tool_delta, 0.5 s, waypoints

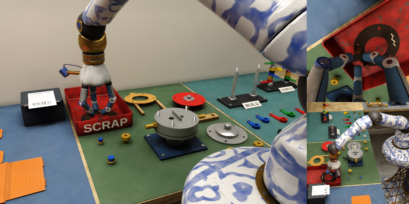R -158 372 735, 0 100 0, 59 0 81, 23, tips 0 -19 146, 17 10 147, -16 9 146. Base. Camera 429, 1 42 91, 100 -3 0

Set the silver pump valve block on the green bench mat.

R500500480500500500499t500500501i500500500m500500500 B500500500
